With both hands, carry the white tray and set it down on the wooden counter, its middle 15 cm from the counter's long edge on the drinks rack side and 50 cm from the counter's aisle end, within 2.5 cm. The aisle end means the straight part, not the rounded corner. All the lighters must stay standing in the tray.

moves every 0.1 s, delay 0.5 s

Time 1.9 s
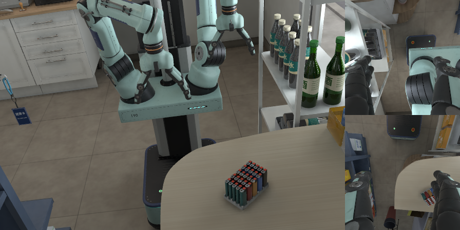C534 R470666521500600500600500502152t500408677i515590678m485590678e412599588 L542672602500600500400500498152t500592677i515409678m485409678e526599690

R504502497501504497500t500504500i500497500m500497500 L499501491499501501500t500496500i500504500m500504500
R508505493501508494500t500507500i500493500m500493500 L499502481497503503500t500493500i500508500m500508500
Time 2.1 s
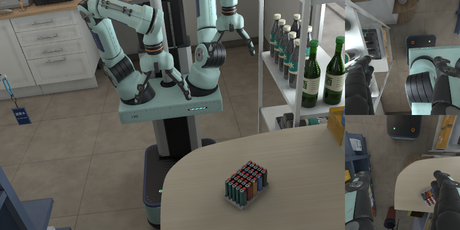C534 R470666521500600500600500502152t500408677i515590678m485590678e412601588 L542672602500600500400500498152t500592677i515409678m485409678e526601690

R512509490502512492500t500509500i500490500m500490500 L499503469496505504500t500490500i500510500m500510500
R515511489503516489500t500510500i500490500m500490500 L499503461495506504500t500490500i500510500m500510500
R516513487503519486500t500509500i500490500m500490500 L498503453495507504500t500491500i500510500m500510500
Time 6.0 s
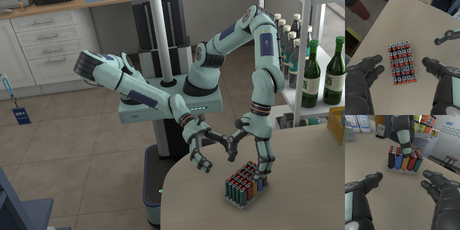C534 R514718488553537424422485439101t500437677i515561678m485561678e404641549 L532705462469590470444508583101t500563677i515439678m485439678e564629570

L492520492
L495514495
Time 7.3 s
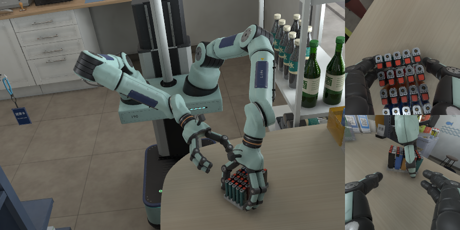C534 R514718488553537424422485439101t500437677i515561678m485561678e404641548 L524727453469590469444509582101t500562677i515439678m485439678e561642559

Lt500485498
Lt500486497
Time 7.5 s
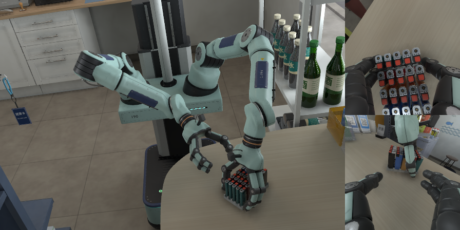C534 R514718488553537424422485439101t500437677i515561678m485561678e404641548 L524727453469590469444509582088t500555677i515439678m485450678e561642559

Lt500488498
Lt500490498m500516498
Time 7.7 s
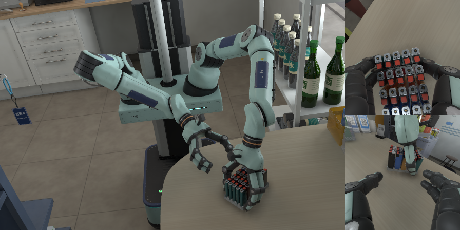C534 R514718488553537424422485439101t500437677i515561678m485561678e404641548 L524727453469590469444509582080t500548677i515439678m485452678e561642559

Lt500492499
hold
L500500500
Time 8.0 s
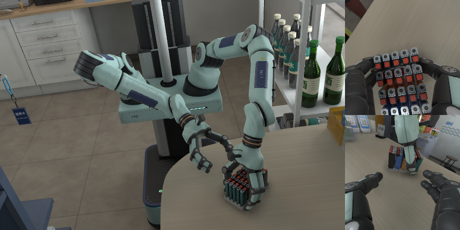C534 R514718488553537424422485439101t500437677i515561678m485561678e404641548 L524727453469590469444509582079t500547677i515439678m485451679e561642559

hold
L501500499500496500500
L502500498500490500500
L504500497500486500500
L504500496500483500500
L505499496500482500500
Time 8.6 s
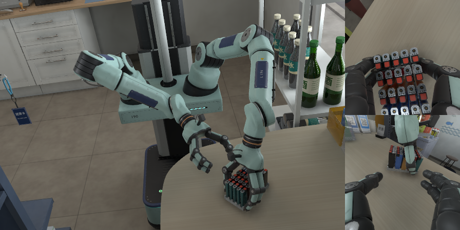C534 R514718488553537424422485439101t500437677i515561678m485561678e404641548 L524727453469590469444509582079t500547676i515439678m485452679e561642559

L504499497500482500500
L505499497500482500500
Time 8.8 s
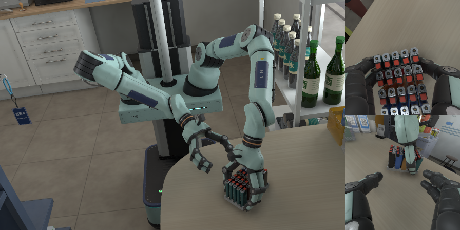C534 R514718488553537424422485439101t500437677i515561678m485561678e404641548 L525727453470590468442509581079t500547676i515439678m485452679e561642559

L505499498500482500500
L505499498500482500500
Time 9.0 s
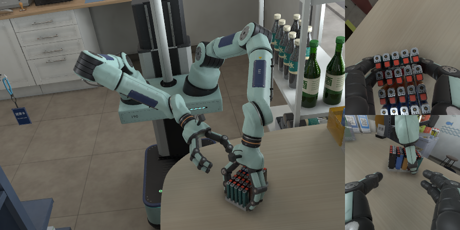C534 R514718488553537424422485439101t500437677i515561678m485561678e404641548 L525727452473590465434509575079t500547676i515439678m485452679e559640560

L505499498500482500500
L506499499500482500500
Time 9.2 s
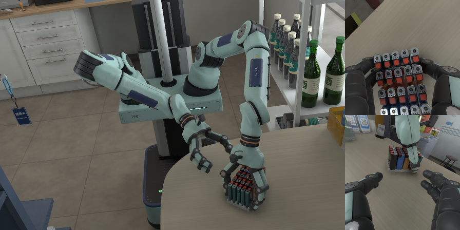C534 R514718488553537424422485439101t500437677i515561678m485561678e404641548 L527727451478590462425509565079t500547676i515439678m485452679e557637560

L506499499500482499500
L506499500500481499500
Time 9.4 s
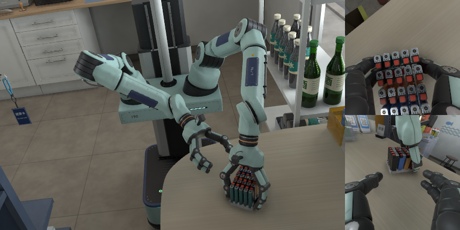C534 R514718488553537424422485439101t500437677i515561678m485561678e404641548 L528727450483590460417508555079t500547676i515439678m485452679e554635561

L505500500500481500500
L505500500500482500500
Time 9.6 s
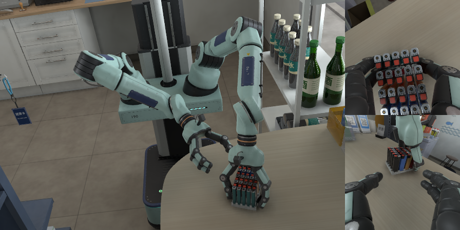C534 R514718488553537424422485439101t500437677i515561678m485561678e404641548 L529727450488590458410508543079t500547676i515439678m485452679e551633561

L505499501500482500500e483498498
L505499501500482499500
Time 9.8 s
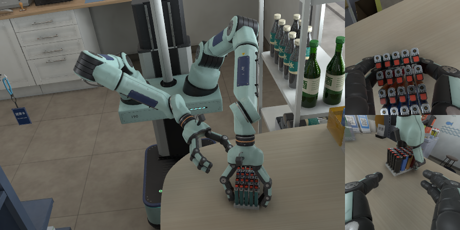C534 R514718488553537424422485439101t500437677i515561678m485561678e404641548 L531727449494590457405508531079t500547677i515439678m485452679e547631561

L506500501500482499500
L505500502500482500500
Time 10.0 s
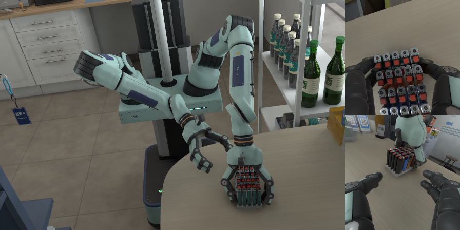C534 R514718488553537424422485439101t500437677i515561678m485561678e404641548 L532727449500590456402509517079t500547677i515439678m485452679e543630561

L505500503500482500500
L505500503500482500500
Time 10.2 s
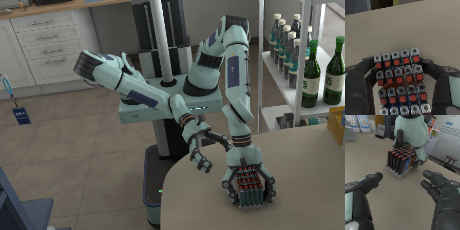C534 R514718488553537424422485439101t500437677i515561678m485561678e404641548 L534727449506590456400508504079t500547677i515439678m485452679e539629560

L504500503500483499500
L504500502500487499500
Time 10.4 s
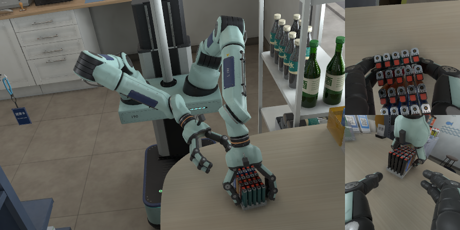C534 R514718488553537424422485439101t500437677i515561678m485561678e404641548 L535727449512590458401508491079t500547677i515439678m485452679e535629560

L502500501500491500500
L501500501
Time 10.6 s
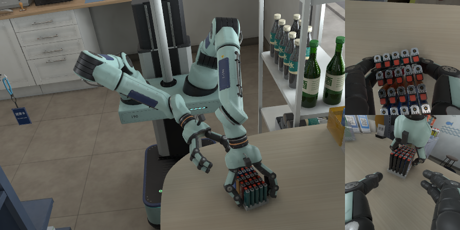C534 R514718488553537424422485439101t500437677i515561678m485561678e404641549 L536727450517590459403508477079t500547677i515439678m485452679e531629559

hold
hold
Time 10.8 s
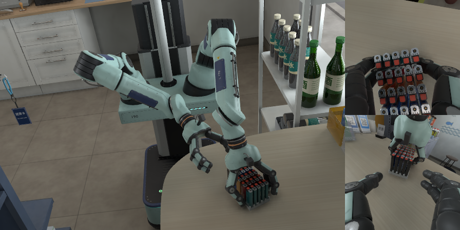C534 R514718488553537424422485439101t500437677i515561678m485561678e404641549 L538727450522590462407508465079t500547677i515439678m485452679e527630558

R506503492
R513507482
